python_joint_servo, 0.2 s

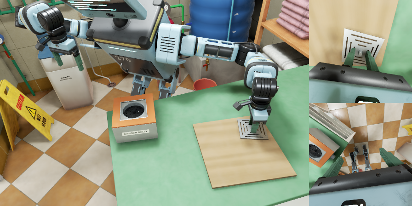R joints 155 29 -89 103 -57 100 -103, 420 -101 266, 0 0 -100, 0 -100 0, 110. L joints -33 67 75 99 82 -100 -84, 276 669 31, 0 1 -100, -94 -33 0, 32. Torso joints 346. Base. Camera 986 644 784, -63 -38 -68, -44 89 -10
right.servo_j([2.704, 0.508, -1.553, 1.800, -0.997, 1.737, -1.794])
right.gripper.move(0.110)
left.servo_j([-0.574, 1.178, 1.315, 1.728, 1.423, -1.753, -1.458])
left.gripper.move(0.032)
torso.move(0.346)
base.move(0.000, 0.000, 0.000)

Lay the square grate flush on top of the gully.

left.gripper.move(0.000)
